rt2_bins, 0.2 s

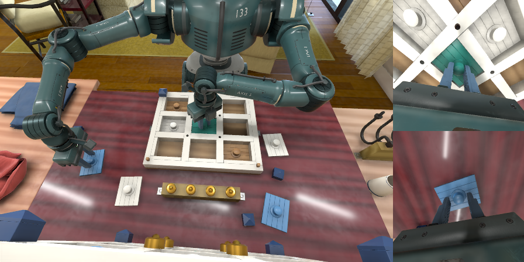R 509 -438 32, -1 1 -100, 99 11 -1, 38. L 350 -39 53, 0 0 -100, -59 81 0, 23. Base. Camera 732 -32 599, -54 -5 -84, -7 100 -2

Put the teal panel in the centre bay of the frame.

0 128 128 124 128 128 128 168 128 128 124 128 128 128 255 128 128 128
